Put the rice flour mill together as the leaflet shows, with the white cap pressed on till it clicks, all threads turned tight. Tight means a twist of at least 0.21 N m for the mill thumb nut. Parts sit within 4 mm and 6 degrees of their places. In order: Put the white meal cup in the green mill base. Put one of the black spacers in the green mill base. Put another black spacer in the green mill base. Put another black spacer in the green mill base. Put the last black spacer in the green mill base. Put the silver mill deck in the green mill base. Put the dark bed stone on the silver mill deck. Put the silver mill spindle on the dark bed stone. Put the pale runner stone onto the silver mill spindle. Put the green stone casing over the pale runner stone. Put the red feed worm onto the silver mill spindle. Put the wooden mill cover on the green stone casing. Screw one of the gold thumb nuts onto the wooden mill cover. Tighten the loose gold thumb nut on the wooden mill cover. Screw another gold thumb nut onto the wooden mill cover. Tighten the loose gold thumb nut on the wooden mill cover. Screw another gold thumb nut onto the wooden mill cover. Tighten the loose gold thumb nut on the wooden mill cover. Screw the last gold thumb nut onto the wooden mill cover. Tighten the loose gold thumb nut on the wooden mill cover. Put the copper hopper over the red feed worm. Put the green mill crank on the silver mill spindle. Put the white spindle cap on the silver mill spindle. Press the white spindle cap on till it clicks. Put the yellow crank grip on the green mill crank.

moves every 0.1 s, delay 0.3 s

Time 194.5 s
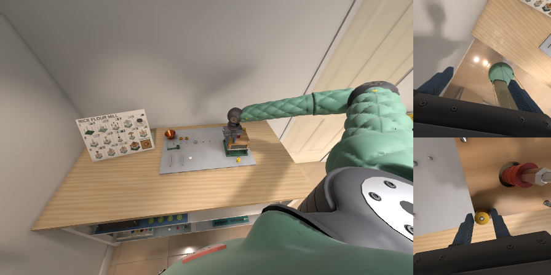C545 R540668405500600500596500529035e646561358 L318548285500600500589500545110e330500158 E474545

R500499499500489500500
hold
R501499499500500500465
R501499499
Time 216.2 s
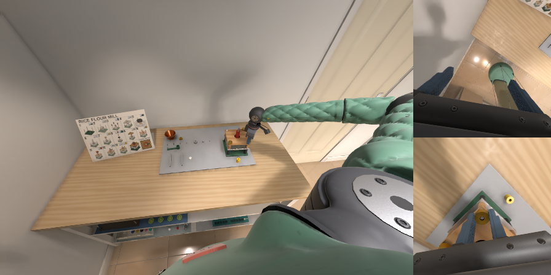C545 R570668408500600500437500422027e663560339 L318548285500600500589500545110e330500159 E474545

R500499499500555500500
R500499499500556500500e496500506
R500499499500555500500
R500499499500555500500
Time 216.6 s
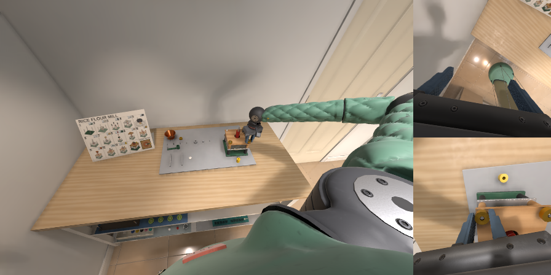C545 R570668408500600500400500495027e663560339 L318548285500600500589500545110e330500159 E474545

R500499499500555500500
R500499499500556501500
R500499499500556501500e497498505
R500499499500555500500
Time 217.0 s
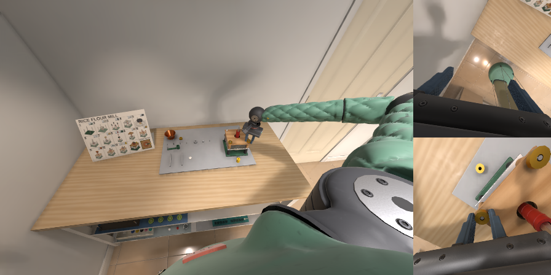C545 R570668408500600500429500570027e663560339 L318548285500600500589500545110e330500159 E474545

R500499499500551500500
R500499499500532500500
R500498499500512500500
hold
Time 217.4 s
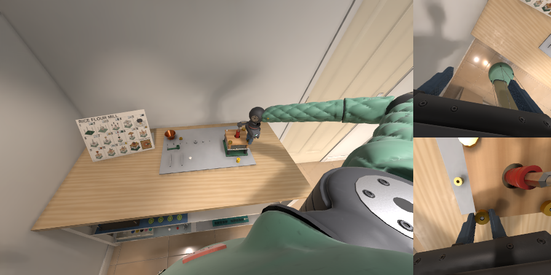C545 R570668408500600500502500600027e663560339 L318548285500600500589500545110e330500159 E474545

hold
R500498499500500500510
R500498499500500500508
hold
R500499499
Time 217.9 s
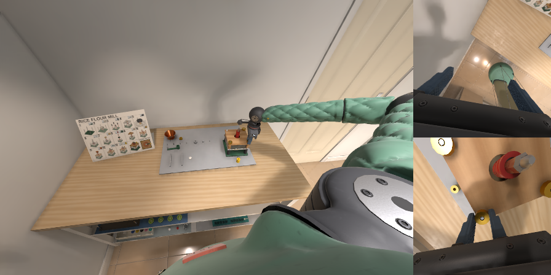C545 R570668408500600500513500599027e663560339 L318548285500600500589500545110e330500159 E474545

R500499499500496500500
R500499499500478500500
R500499499500459500500
R501499498500450500500
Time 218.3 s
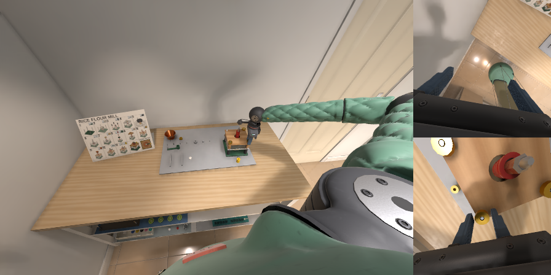C545 R570668408500600500512500599035e663560339 L318548285500600500589500545110e330500159 E474545

R501498498500448500500
R500498499500447500500
R500499499501448500500e496499506
R500499499501448500500
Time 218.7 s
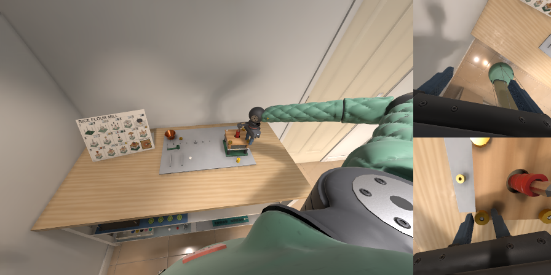C545 R570668407500600500453500589035e663561339 L318548285500600500589500545110e330500159 E474545

R500498499500448500500
R501499498500449500500
R501498499500448500500
R501498499500448500500
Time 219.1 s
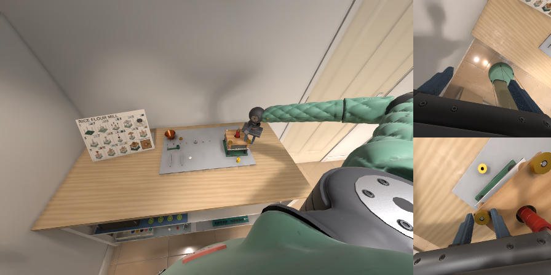C545 R570668408500600500404500530035e663560339 L318548285500600500589500545110e330500159 E474545

R500499499500449500500e496497507
R500499499500449500500
R500498500500448500500
R501499498500447500500
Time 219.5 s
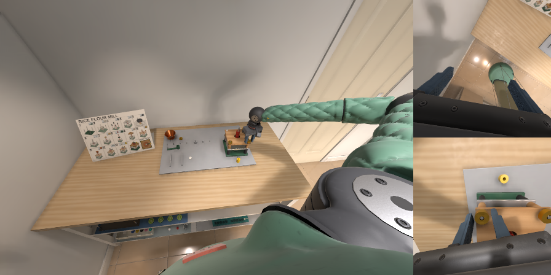C545 R570668407500600500412500453035e663560339 L318548285500600500589500545110e330500159 E474545

R501498499500447500500
R501498499500449500500
R500499499500448500500
R500499499500449500500
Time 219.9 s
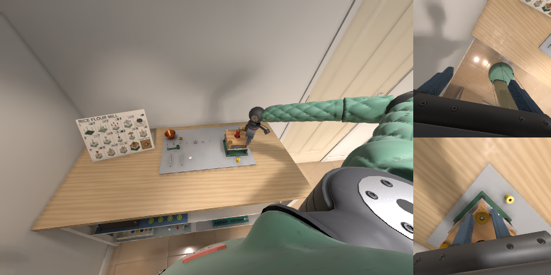C545 R570668407500600500471500404035e663560339 L318548285500600500589500545110e330500159 E474545

R500499499500448500500e497499505
R500499499500448500500
R500498499500449500500
R500498499500448500500
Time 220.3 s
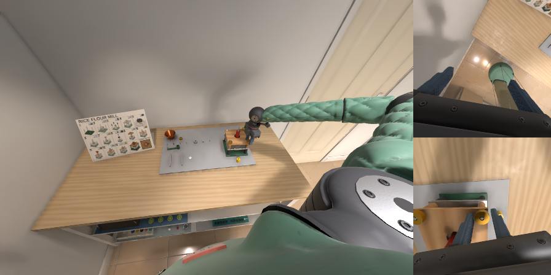C545 R570668408500600500547500412035e663560339 L318548285500600500589500545110e330500159 E474545

R500498499500448500500
R500499499500448500500e496499506
R500499499500449500500
R500498499500449500500
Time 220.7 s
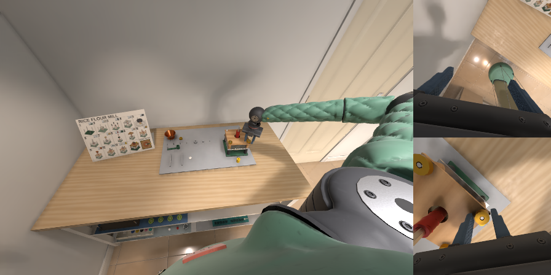C545 R570667408500600500596500471035e663560339 L318548285500600500589500545110e330500159 E474545

R501499499500451500500
R500499499500470500500
hold
R500498499
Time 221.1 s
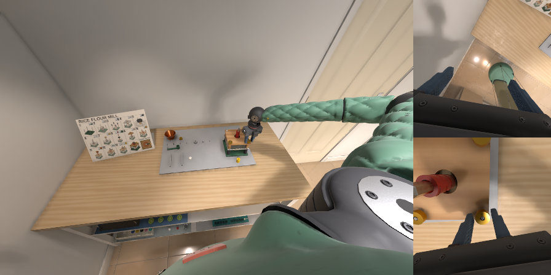C545 R570668408500600500589500546035e663560339 L318548285500600500589500545110e330500159 E474545

R501498499500500500465
hold
hold
hold
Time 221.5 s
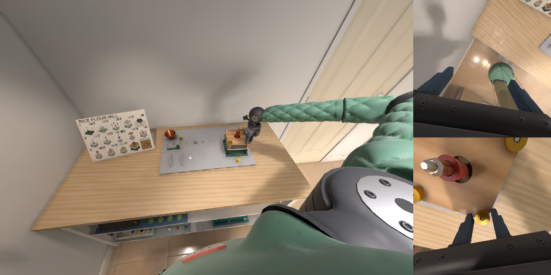C545 R570668408500600500579500561035e663560339 L318548285500600500589500545110e330500159 E474545

R500499499500504500500
R500499499500524500500
R500499499500544500500e496497507
R500499499500553500500
